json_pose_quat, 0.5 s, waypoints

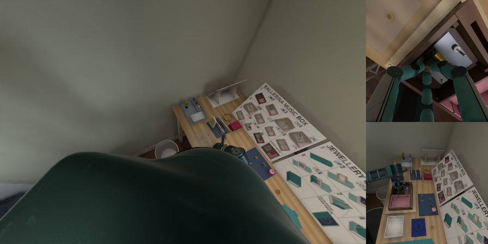R 342 -72 824, 0 0 -100, -38 -93 0, 12, tips 0 -14 153, 13 7 153, -12 7 153. Base. Camera 88 30 1607, 43 22 -88, 45 -89 0
{"arm": {"position": [0.342, -0.072, 0.824], "rotation": [0.001, -0.981, 0.192, 0.002], "gripper": 0.012, "thumb": [0.000, -0.014, 0.153], "index": [0.013, 0.007, 0.153], "middle": [-0.012, 0.007, 0.153]}, "base": [0.000, 0.000, 0.000]}

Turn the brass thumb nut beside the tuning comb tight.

{"arm": {"position": [0.342, -0.073, 0.823], "gripper": 0.013, "thumb": [0.000, 0.009, 0.140], "index": [-0.014, -0.008, 0.132], "middle": [0.016, -0.009, 0.132]}}
